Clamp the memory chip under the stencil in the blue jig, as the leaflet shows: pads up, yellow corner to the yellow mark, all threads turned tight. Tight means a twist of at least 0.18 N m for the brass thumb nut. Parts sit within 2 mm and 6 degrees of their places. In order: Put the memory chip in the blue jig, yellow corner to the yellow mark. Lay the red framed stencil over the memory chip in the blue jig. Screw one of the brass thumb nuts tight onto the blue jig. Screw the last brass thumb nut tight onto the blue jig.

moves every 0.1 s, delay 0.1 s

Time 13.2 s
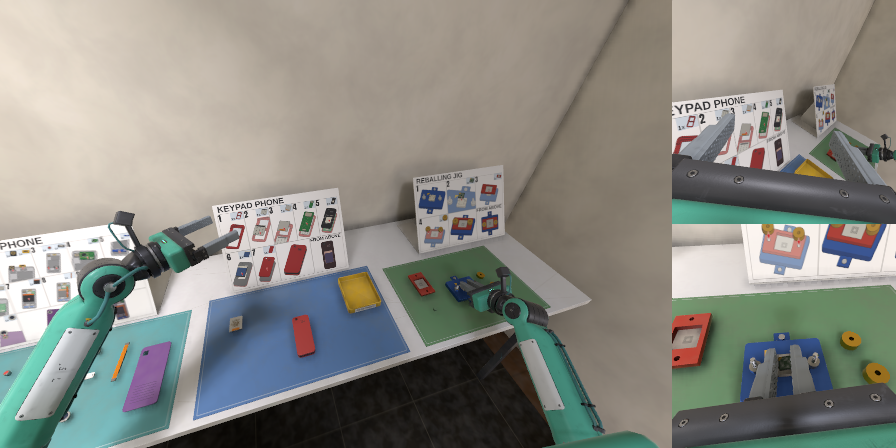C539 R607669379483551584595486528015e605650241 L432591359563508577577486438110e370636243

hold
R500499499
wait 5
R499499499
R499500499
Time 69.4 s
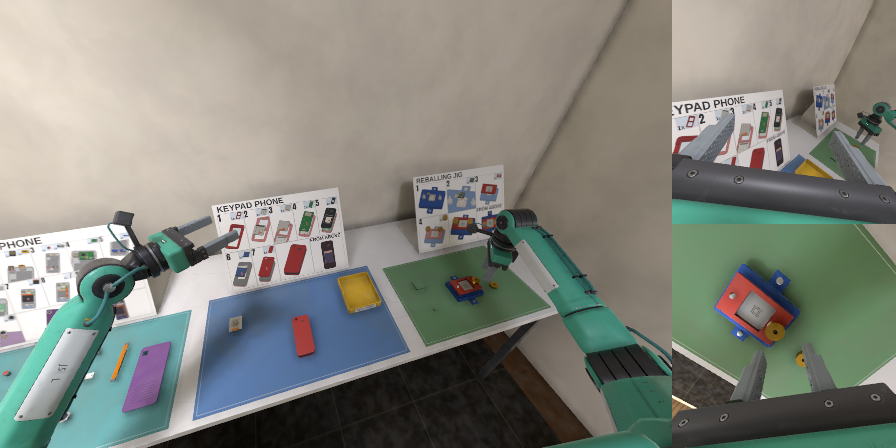C539 R621659379500600500532500595042e626619287 L432591359563508577577486438110e370636242

R511499499500450500500
R512500499500449500500
R512500500500449500500
R512500500500449500500
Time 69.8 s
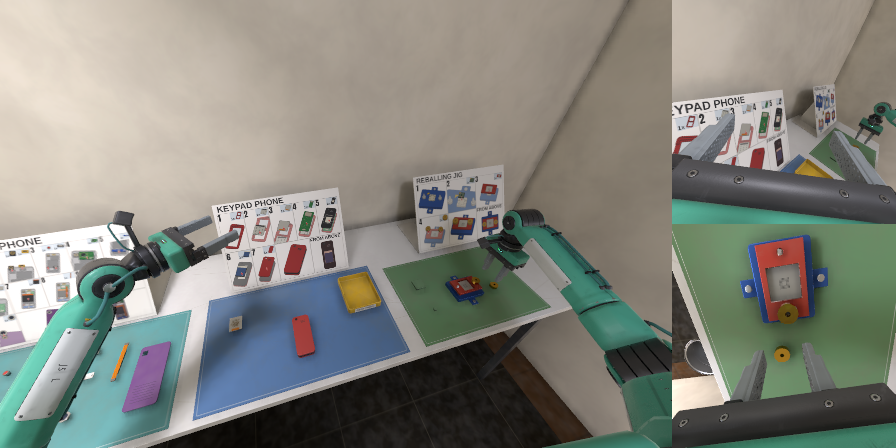C539 R626659379500600500460500592042e631613287 L432591359563508577577486438110e370636242

R512502500499450500500
R511503499500450500500
R511506499500451500500
R510510499500455500500
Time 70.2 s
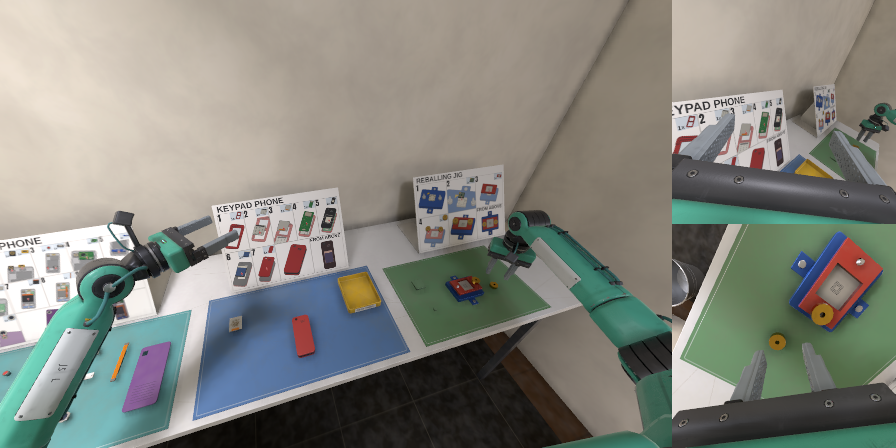C539 R631661380500600500409500541042e634608287 L432591359563508577577486438110e370636242

R507515499500468500500
R503519499500484500500
R500516499
R499508499
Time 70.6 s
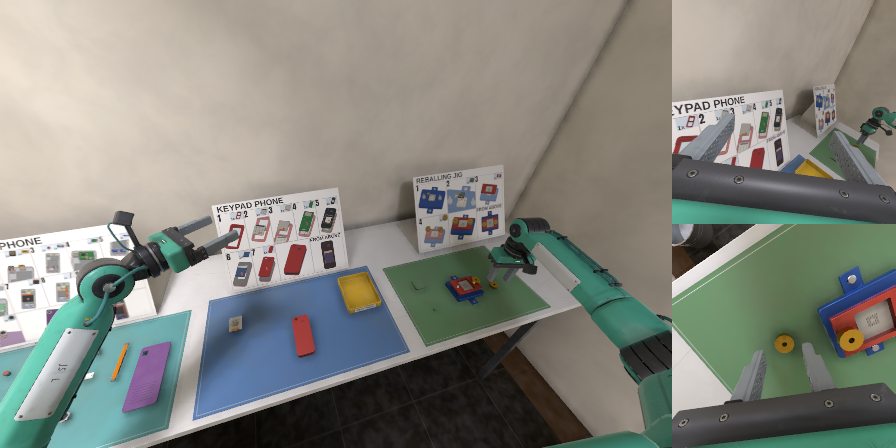C539 R634668380500600500400500503042e634607287 L432591359563508577577486438110e370636242

hold
hold
R499505499500500500494
R499511499500501500500
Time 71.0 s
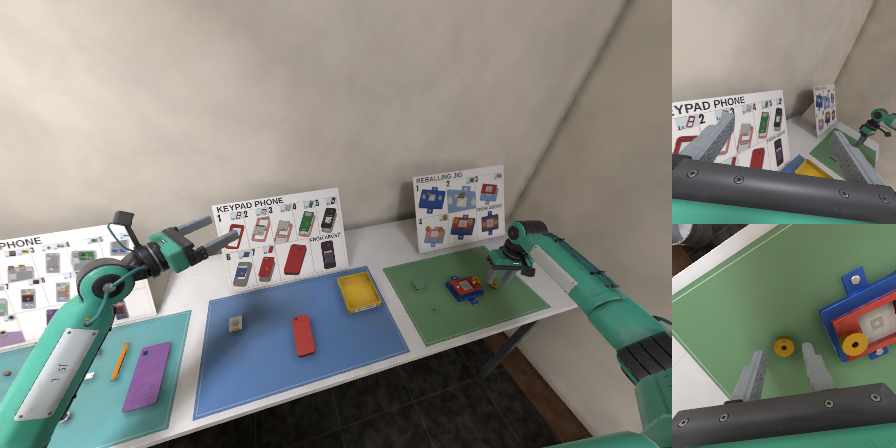C539 R634669380500600500400500504042e634608287 L432591359563508577577487438110e370636243

R499514499
R500512499
R499507498
R499502498
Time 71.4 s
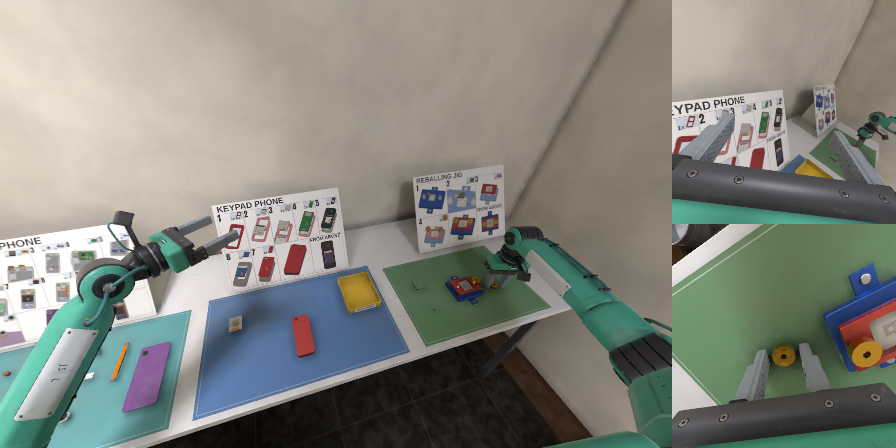C539 R634675380500600500400500505036e632610287 L432591359563508577577486438110e370636242

hold
hold
R500498499500500500485
hold
hold
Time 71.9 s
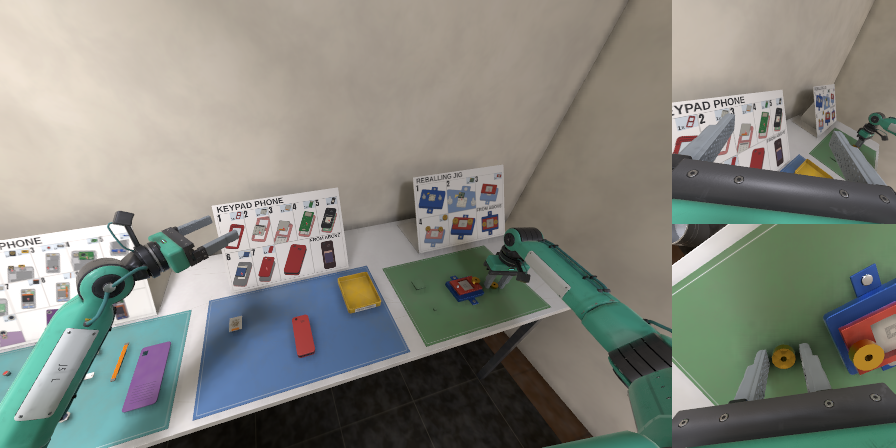C539 R634676380500600500400500504030e632611287 L432591359563508577577486438110e370636242

R499499499
R499490499
R499473499501499500500e507489500
R495464499501488500500e510484500
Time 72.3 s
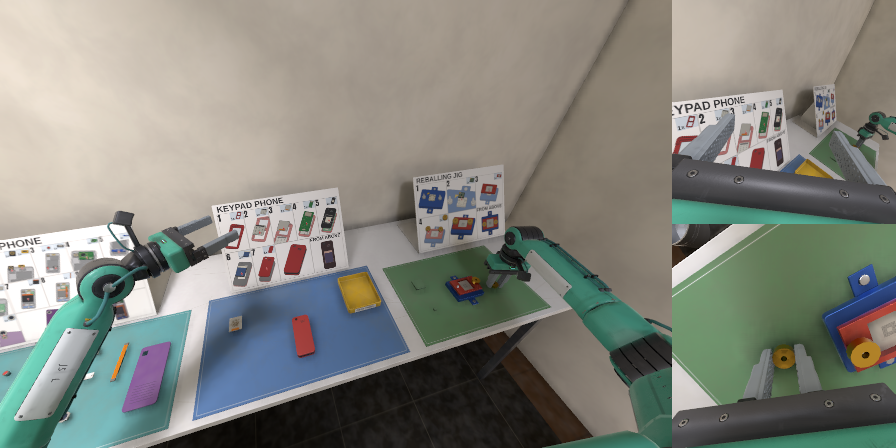C539 R634673380500600500400500504024e632610287 L432591359563508577577486438110e370636242

R487467497500469500500
R481477496499456500500
R479486496499451500500
R479492496500449500500
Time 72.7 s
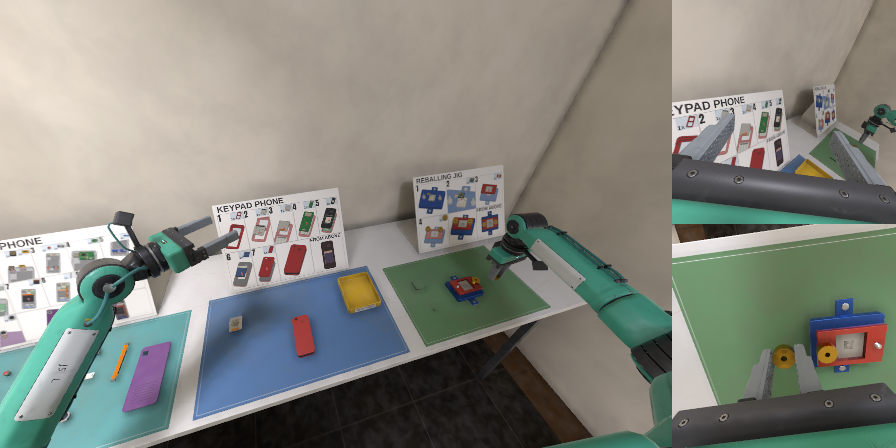C539 R628661379500600500409500458024e637604286 L432591359563508577577486438110e370636242

R479495496500449500500
R479496496500448500500
R478497496500448500500
R479498495499449500500
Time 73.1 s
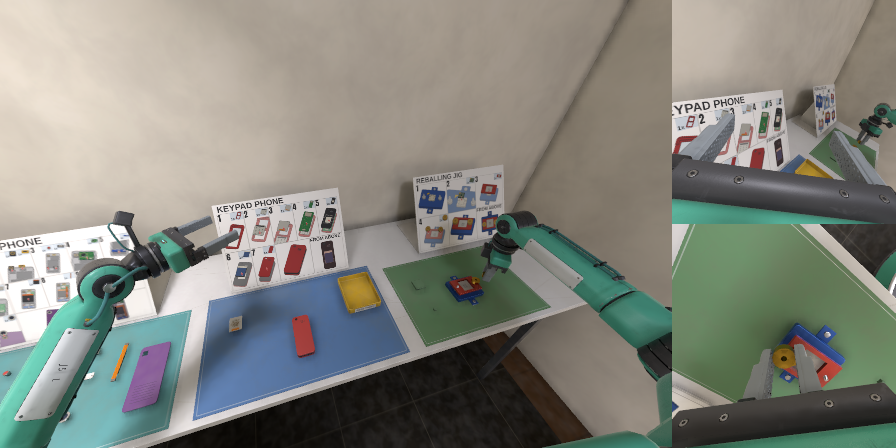C539 R619660378501600500463501407024e638602286 L432591359563508577577486438110e370636242

R479499496499449500500
R479499496500449501500
R479499496500448500500
R480499496500449500500
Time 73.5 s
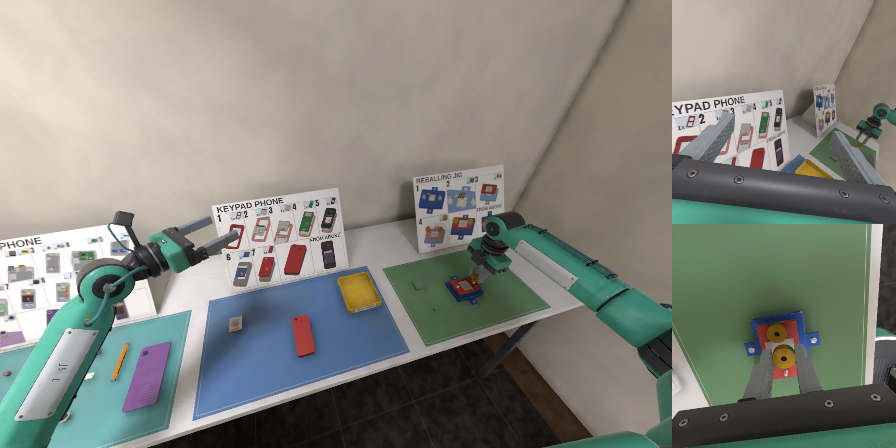C539 R611660376500600500537500407024e638601287 L432591359563508577577486438110e370636242

R479500496500449500500
R480501496500451500500
R481502496500455500500
R485505496500465500500
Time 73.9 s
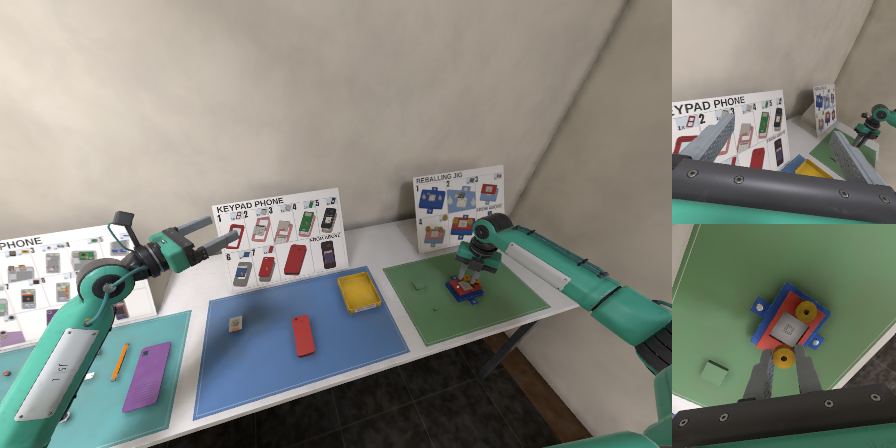C539 R602661375501600500590500456024e638600288 L432591359563508577577486438110e370636242

R490510497500477500500
R495510498500488500500
hold
hold
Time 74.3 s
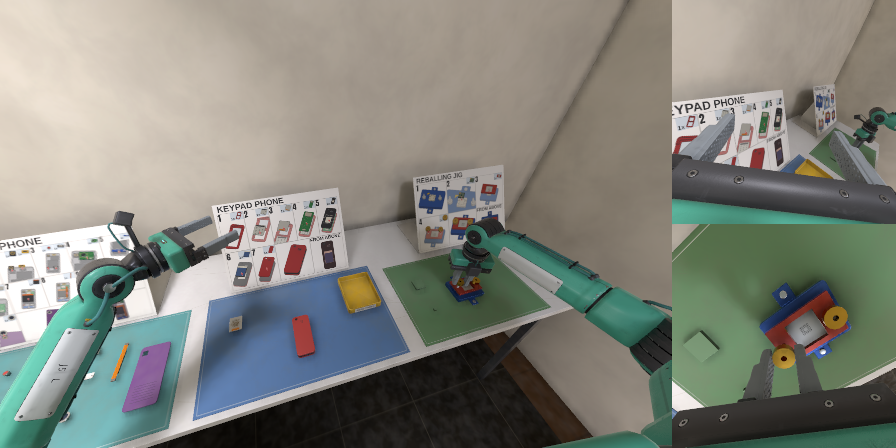C539 R599665374500600500599500484024e637601289 L432591359563508577577486438110e370636242

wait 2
R500499499
R500501499
R500503499499500500500
R500503499
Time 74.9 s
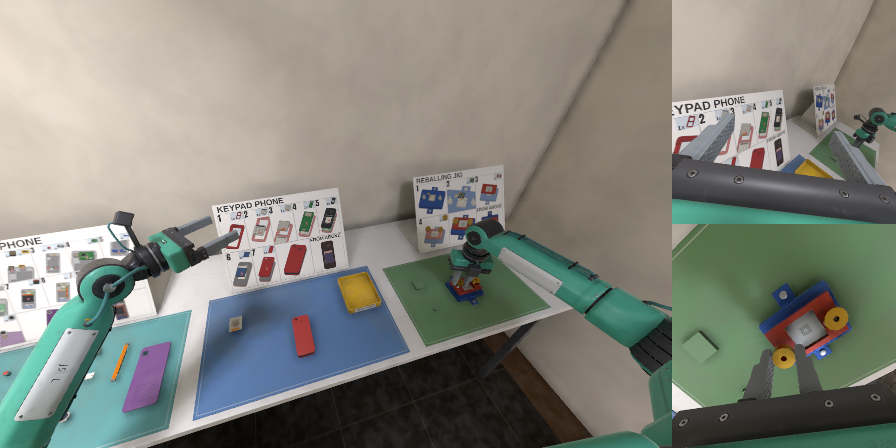C539 R599665374500600500599500484024e636601289 L432591359563508577577486438110e370636242

R500502499
R500502499
R500502499
R500502499
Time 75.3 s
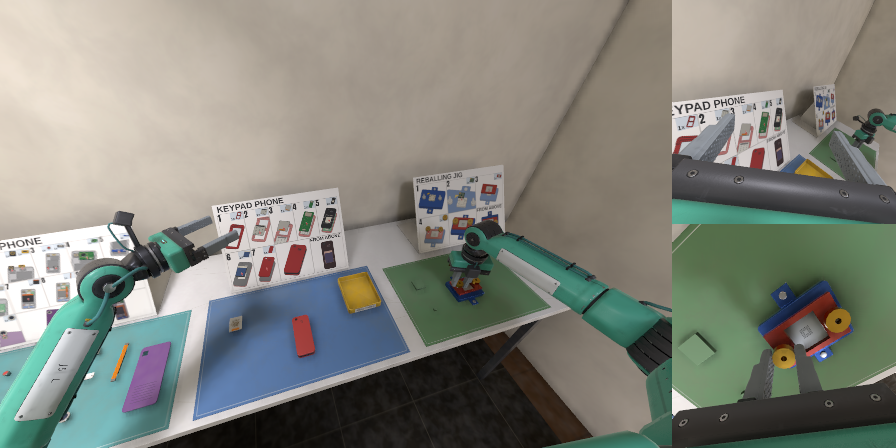C539 R599667374500600499599500484024e636602289 L432591359563508577577486438110e370636242

R500501499
R499501499
R500501499
hold
hold
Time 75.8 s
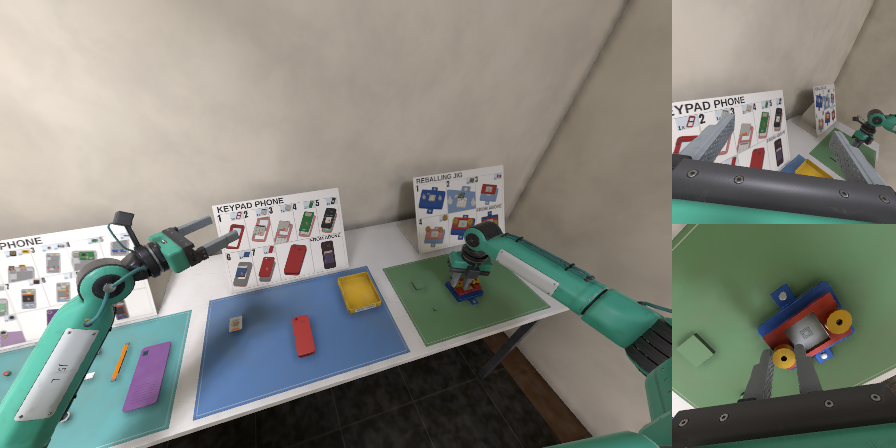C539 R599668374500600500599500484024e636602289 L432591359563508577577486438110e370636243

R500501499500503500500
R500501499500509500500
R500501499501528500500
R500501499501548500500
R500501499500559500500
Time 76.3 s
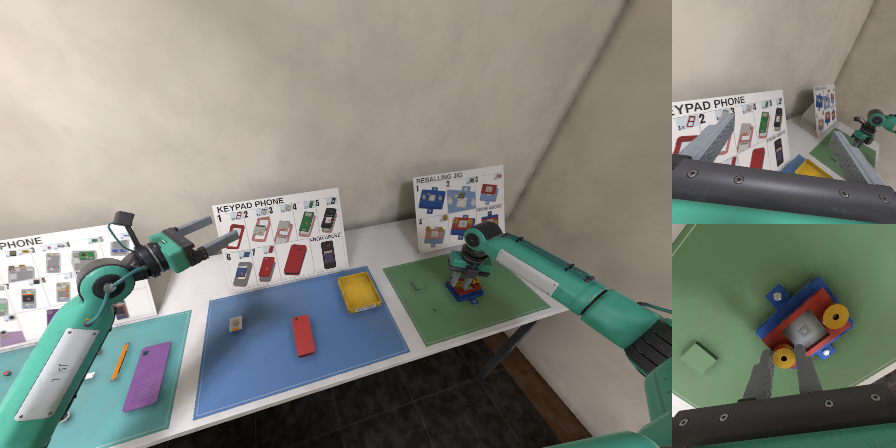C539 R599668374500600500594500466024e636603289 L432591359563508577577486438110e370636243

R500501499500561500500
R500501499501561500500
R500501498500561500500e496508499
R500501498500561500500
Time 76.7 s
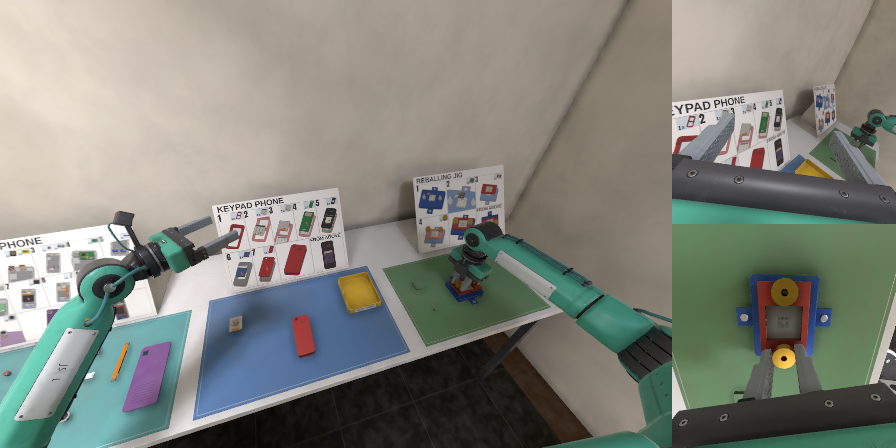C539 R599668374500600500535500406024e634607288 L432591359563508577577486438110e370636243

R500501498500561500500
R500501498500562500500
R500502498500562500500
R500502498500561500500
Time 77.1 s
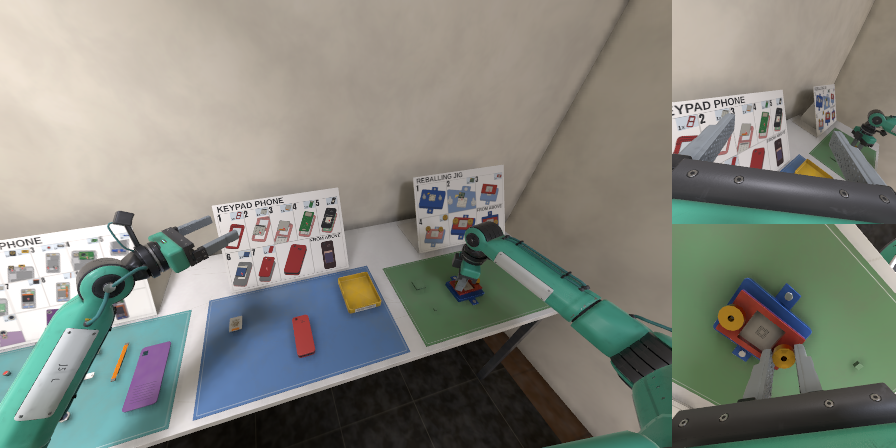C539 R599667374500600500449500414024e632610287 L432591359563508577577486438110e370636242

R499502498500561500500
R499502497500561500500
R499502497500562500500
R499502497500561500500
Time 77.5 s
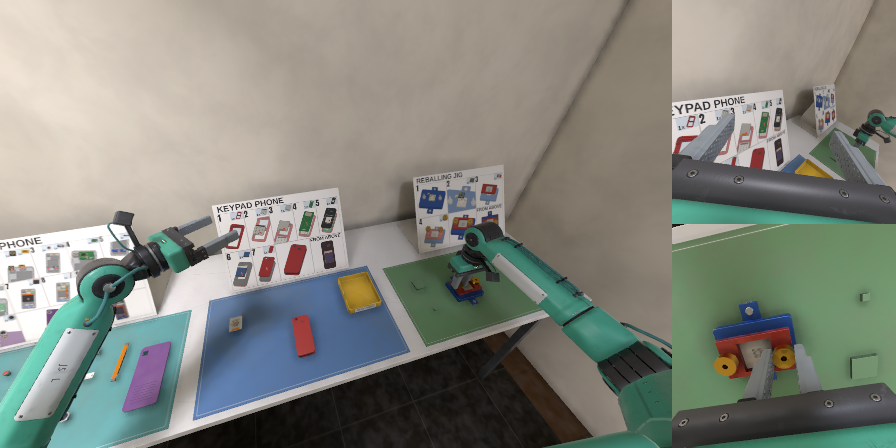C539 R599667374500600500401500485024e629616286 L432591359563508577577486438110e370636242

R499502497500560500500
R499502497500561500500
R498502497500562500500
R498502497500561500500
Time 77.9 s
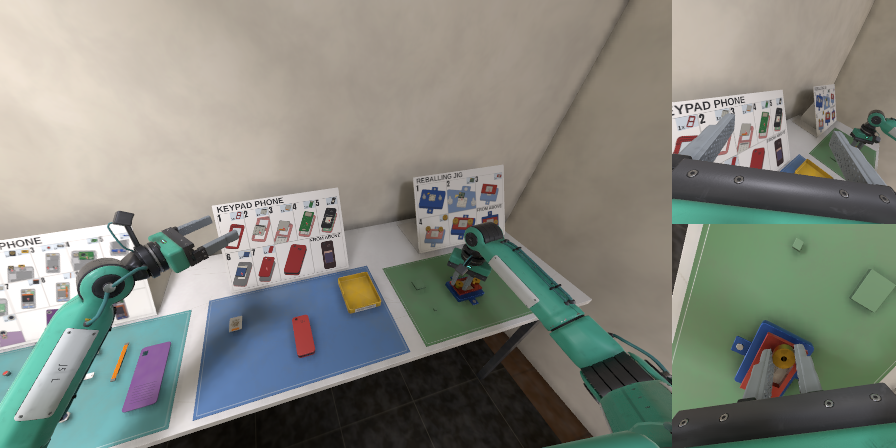C539 R599667374500600501426500567024e624623285 L432591359563508577577486438110e370636242

R498502497500562500500
R498502497500560501500
R498502497500561501500e477518501
R498502497500561501500
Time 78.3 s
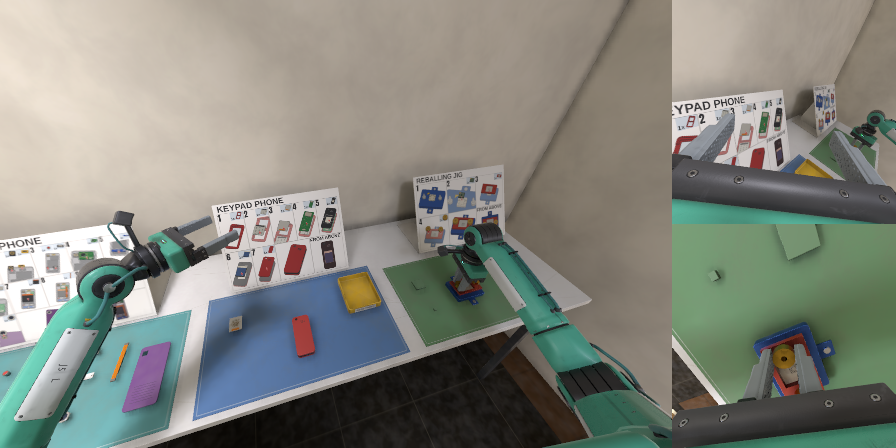C539 R599667374501600501505499600024e616631284 L432591359563508577577486438110e370636242

R498502497500556500500
R498502497499536500500
R498502497499515501500
hold
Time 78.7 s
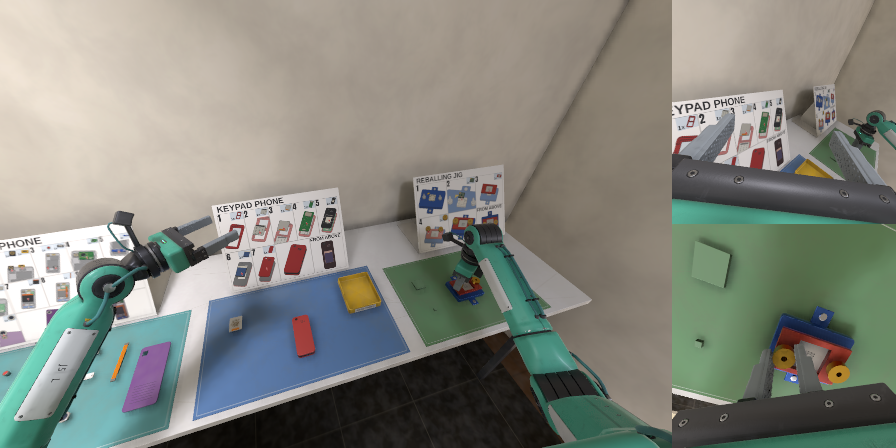C539 R600667375501600500571499570024e607637285 L432591359563508577577486438110e370636242

hold
R500499499500500500500
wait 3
R498500498500497500510
R497502497499491500507
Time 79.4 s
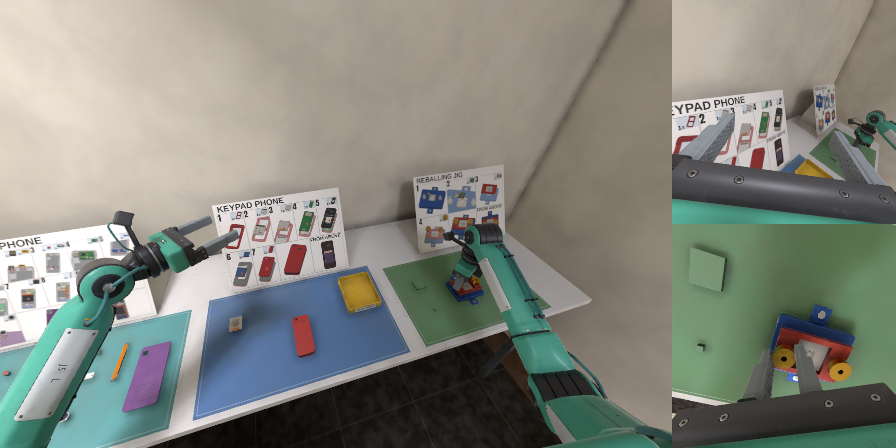C539 R600667375500600500573499568024e606637285 L432591359563508577577486438110e370636242

R498502497499471500500
R499499499500452501500
R499498498500442501500
R499498498500440501500
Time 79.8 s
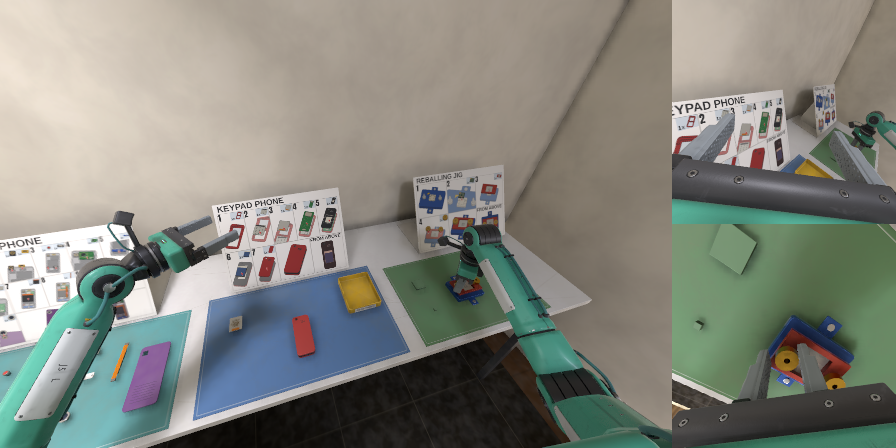C539 R599668374500600500541500591031e611635284 L432591359563508577577486438110e370636242

R500498498500440500500e523479502
R500498499500441500500
R501498499500440501500
R500499499499440501500
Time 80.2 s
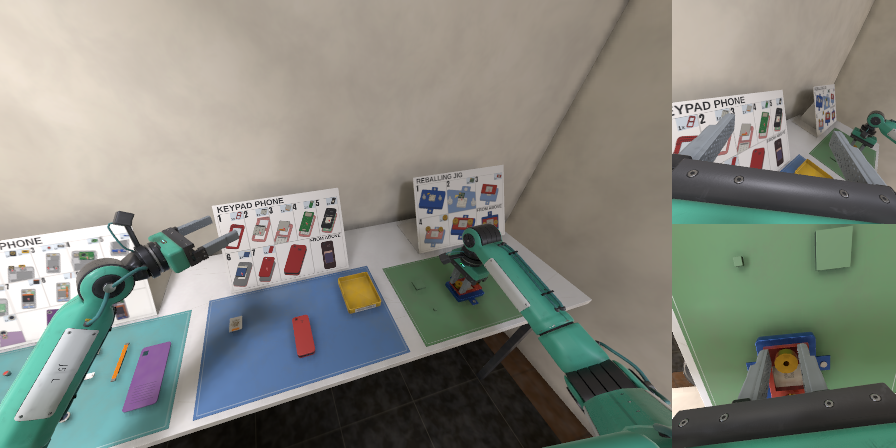C539 R598668374501600500456500590031e621627284 L432591359563508577577487438110e370636242

R500499499499439500500
R500499500500440500500
R500498500500440501500
R500498499500441501500
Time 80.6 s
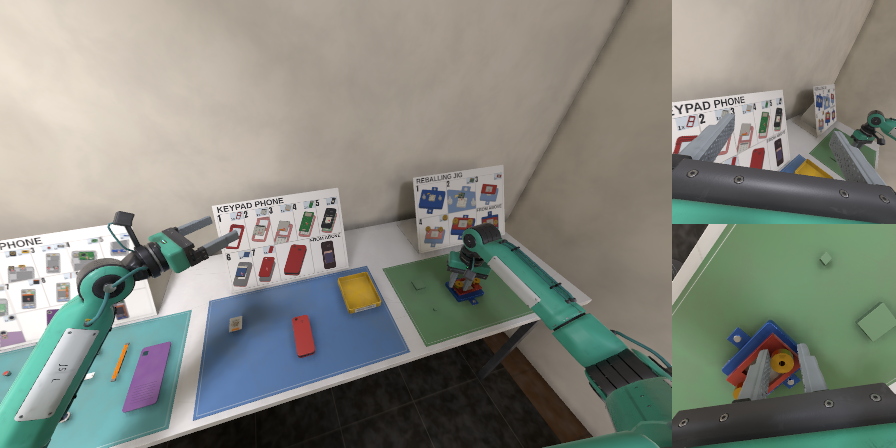C539 R598668374500600500402501522031e627619285 L432591359563508577577486438110e370636242

R500498499500440500500
R499499499500439500500
R499499499500440500500
R499499499500440500500
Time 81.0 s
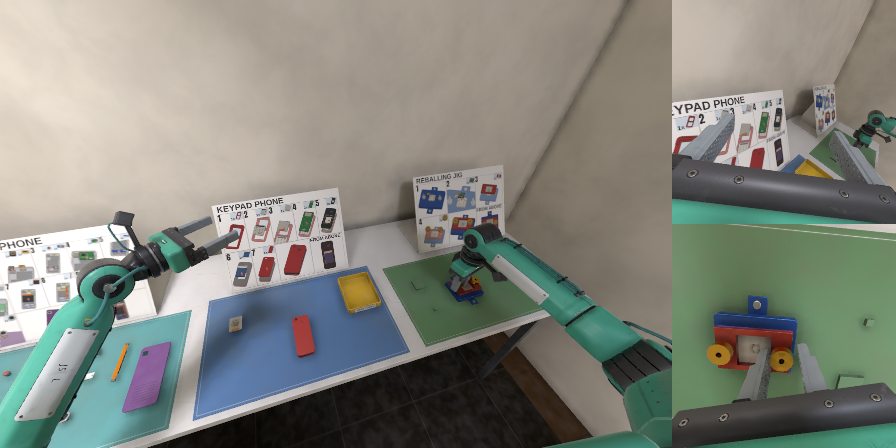C539 R599668374500600500421500439031e631613286 L432591359563508577577486438110e370636242

R499498499499441500500
R499498499499441500500
R500498499500440500500
R500499499500440500500
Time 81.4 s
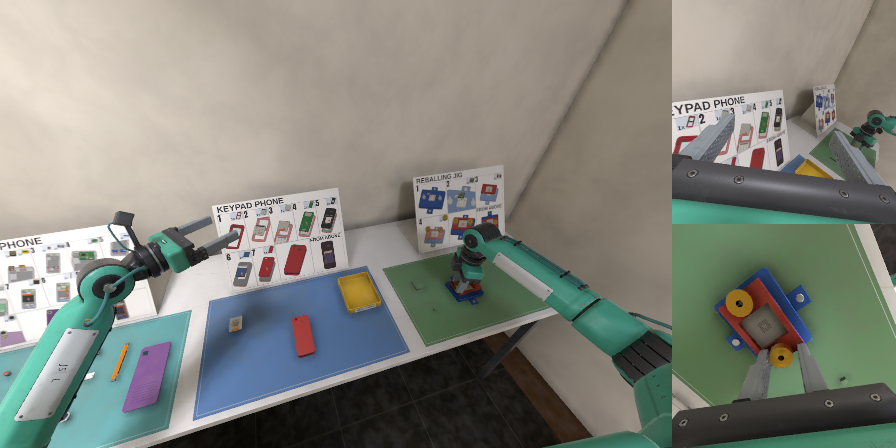C539 R598668374500600499497499400031e633608288 L432591359563508577577486438110e370636242

R500499499500439500500
R500499499500439500500
R500498500500441500500
R500498499500444500500
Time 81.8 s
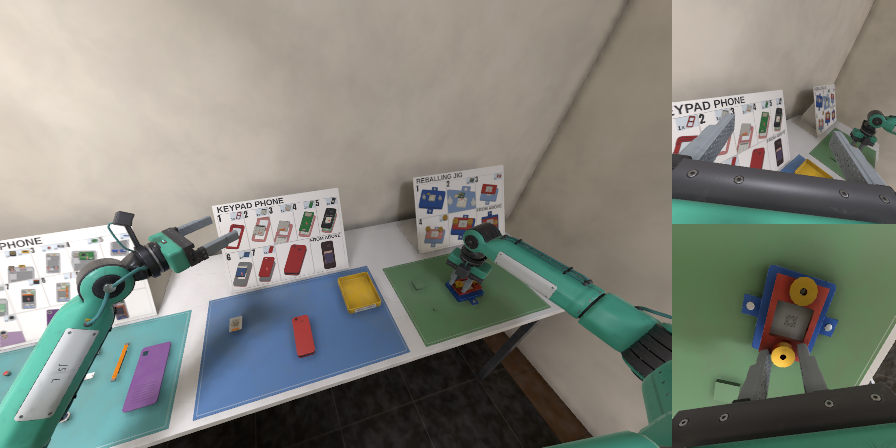C539 R598668374500600500575500434031e635604288 L432591359563508577577486438110e370636242

R500499499500464500500
R500499499500486500500
hold
hold
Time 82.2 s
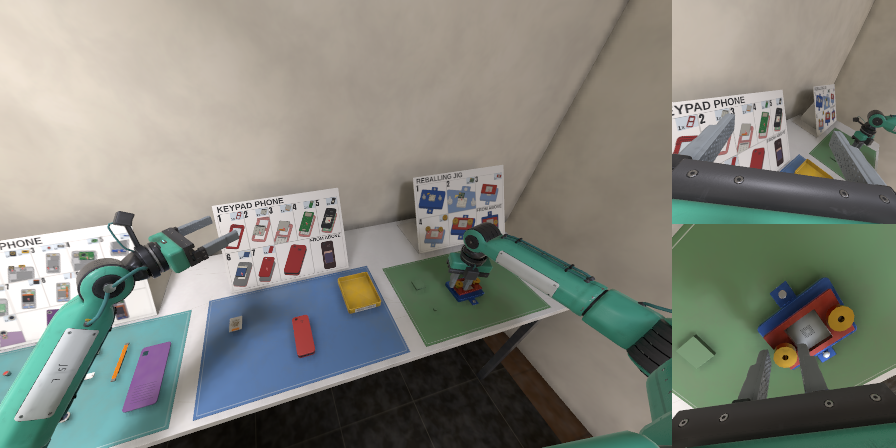C539 R598668374500600500598500482031e636602289 L432591359563508577577486438110e370636242

R499499499500504500490
R499499499500510500500
R499499500500528500500
R498499500501548500500
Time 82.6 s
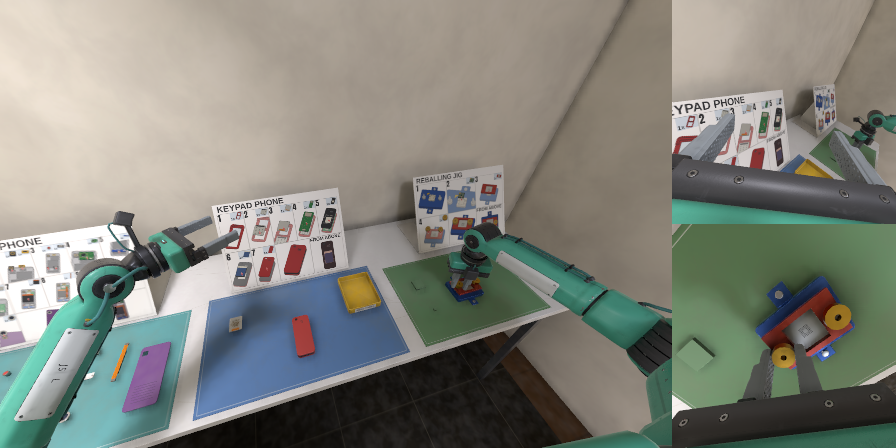C539 R599668374501600500597499476024e636602289 L432591359563508577577487438110e370636242

R498499501501558500500
R498499501501560501496
R499499501501560501500
R499499501501561500500
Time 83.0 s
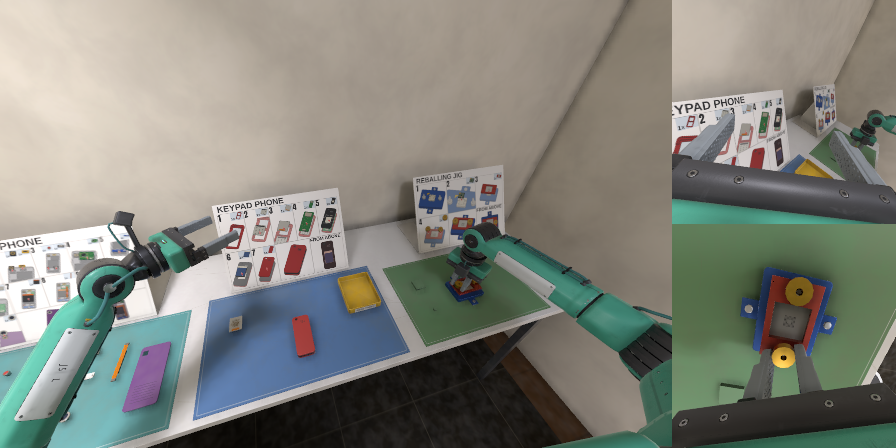C539 R599668374500600500553499415024e634606289 L432591359563508577577486438110e370636243

R500499501501560500500
R500499501501560500500
R501499500501560500500
R501499500501560500500
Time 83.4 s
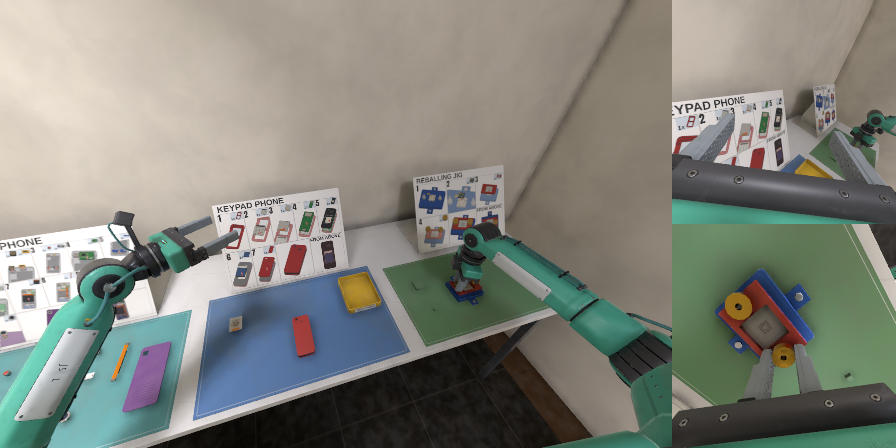C539 R599668375500600499468499405024e632610288 L432591359563508577577486438110e370636242

R501499499501561500500e493511500
R501499499500561499500
R501499498500560499500
R501499497501560500500
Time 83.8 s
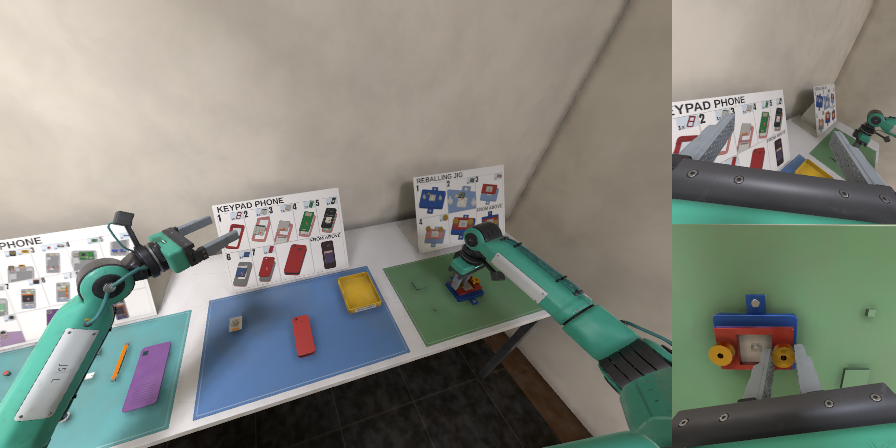C539 R599668375500600500406500465024e629615287 L432591359563508577577486438110e370636242

R501500497501560500500
R501500496500560500500
R500500496500560500500
R499500495500561500500
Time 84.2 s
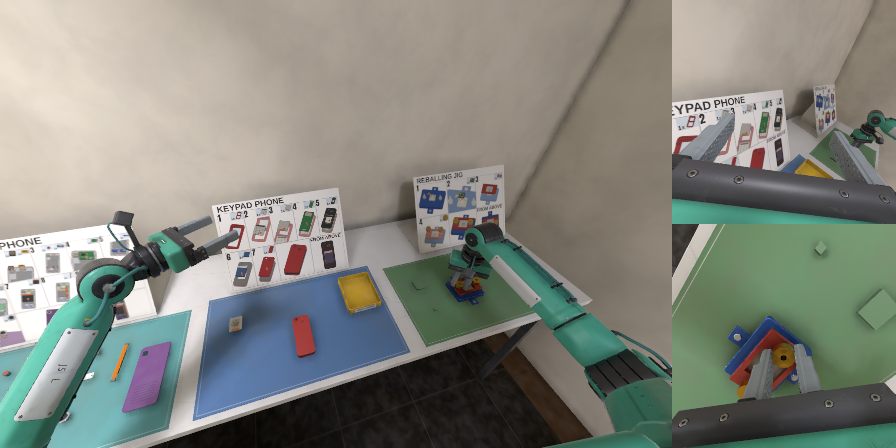C539 R600668375500600500413500550024e625621285 L432591359563508577577486438110e370636242

R499500495500561500500
R498500495499560500500e482517500
R497500495499560500500e480517501
R497500495500560500500e477518500
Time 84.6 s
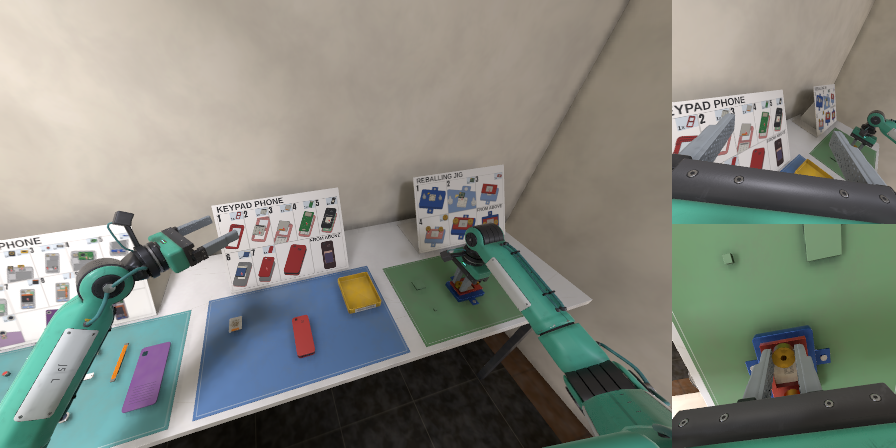C539 R600668374500600501484500599024e619629284 L432591359563508577577486438110e370635242

R496500495500560500500e474519501
R496500495500556501500
R496500496499535501500
R496500496499513501500
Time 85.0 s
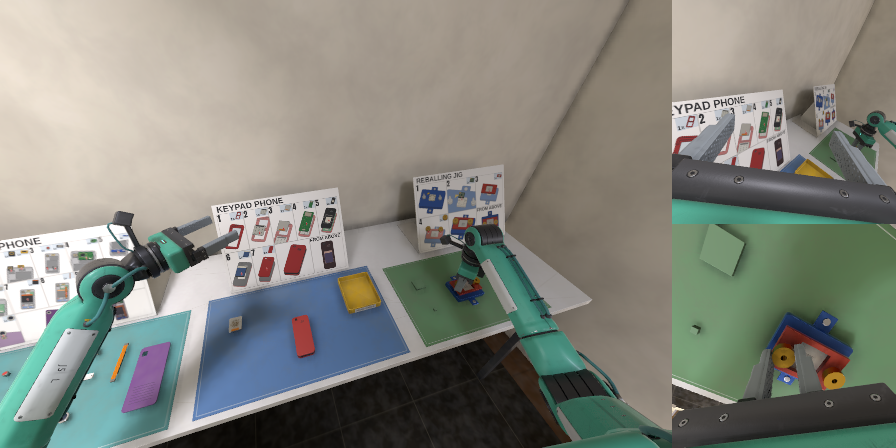C539 R600668374501600501564499577024e609636283 L432591359563508577577486438110e370635242

hold
hold
R499498499500500500500
hold
hold
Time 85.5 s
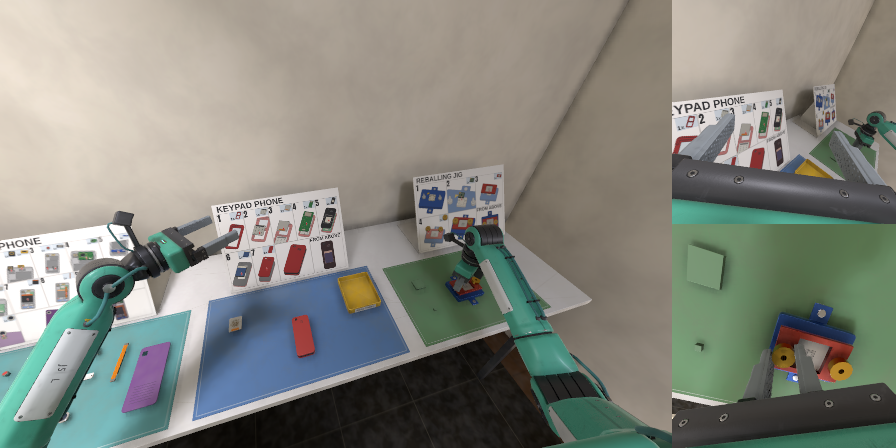C539 R600668374500600501573499568024e607637284 L432591359563508577577486438110e370636242

hold
R500499499500500500500
hold
hold
hold
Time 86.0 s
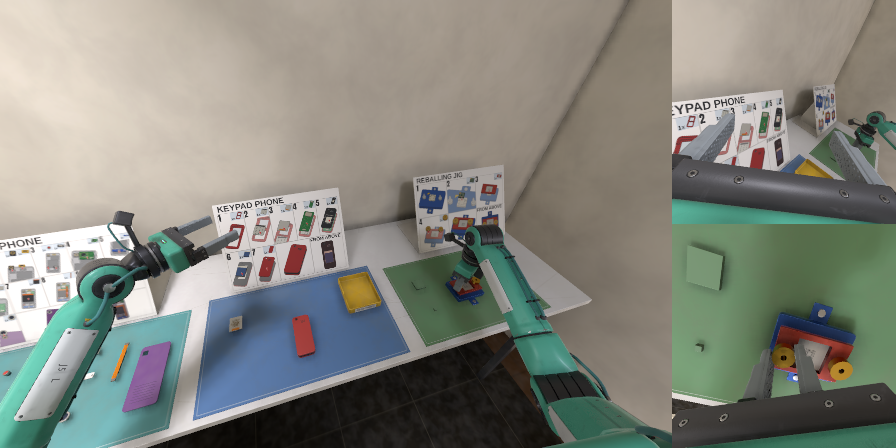C539 R600668374500600501574499568024e607637284 L432591359563508577577486438110e370636242

R498499498500496500510
R496500497499489500507
R496500497499471500500
R498499498499452501500
R498499498500442501500
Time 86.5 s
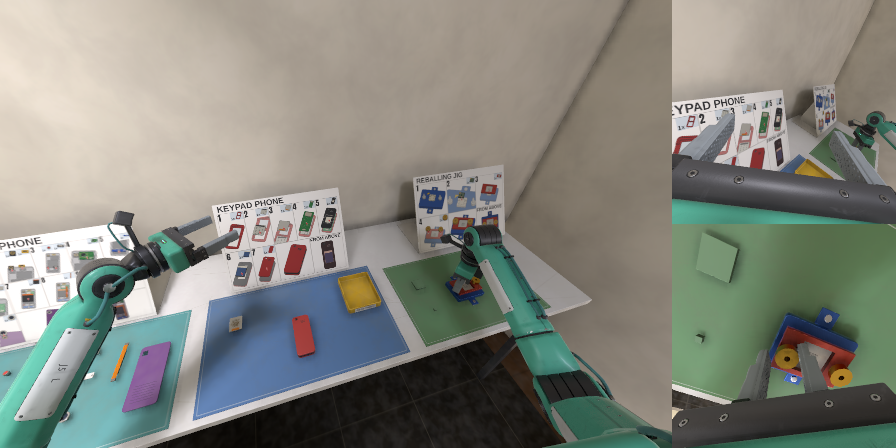C539 R599668374501600500558500581032e609636284 L432591359563508577577486438110e370636242

R497499498500439501500
R498499498500439500500
R499499499499440500500e521479504
R500498499499440501500
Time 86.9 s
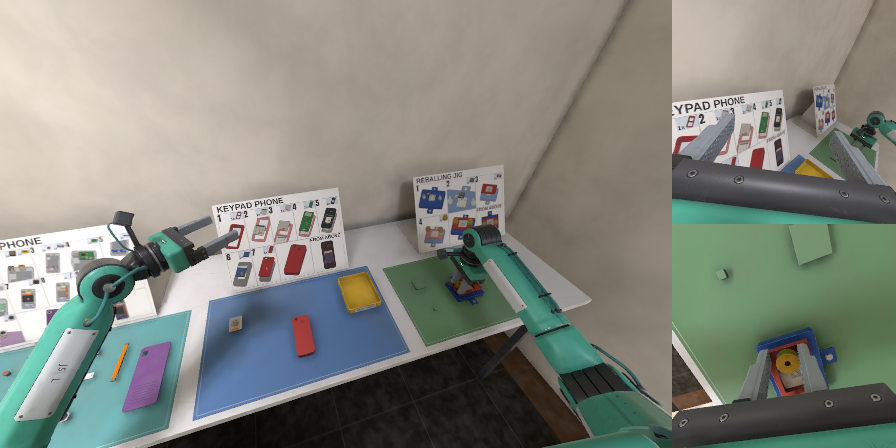C539 R598668374501600500476500597031e619629284 L432591359563508577577486438110e370636242

R501498500499440501500
R500499499500440501500
R500498499500440501500
R500498499500440500500
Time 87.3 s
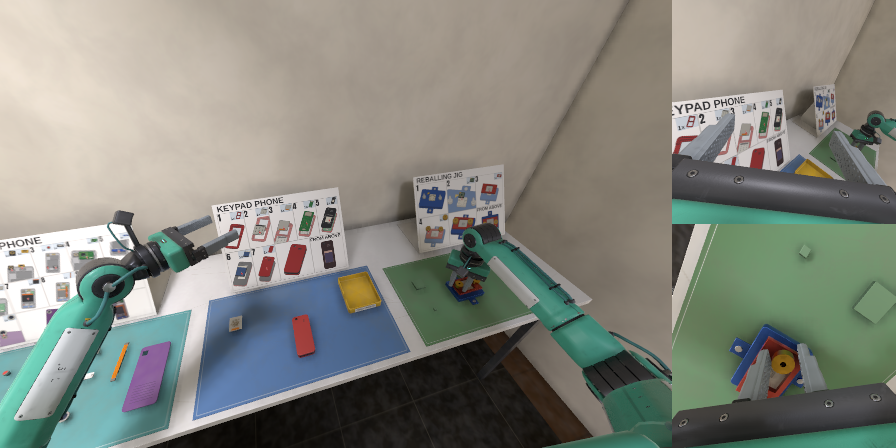C539 R598668374500600500410500543031e626620285 L432591359563508577577486438110e370635243

R500498500500439500500
R499498500500439500500
R498499500500440501500
R498499499500440500500
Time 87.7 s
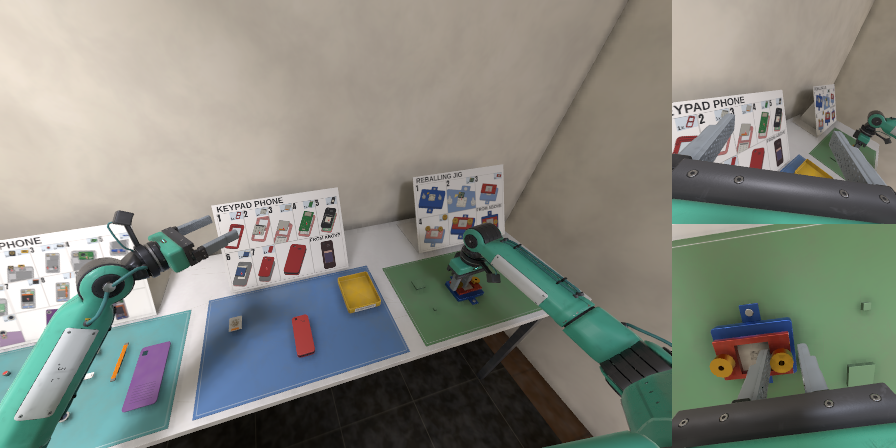C539 R598668374500600500409500457031e630614286 L432591359563508577577487438110e370635243

R498499498500440500500
R498498498499439500500
R499498499499440500500
R499498499500440500500
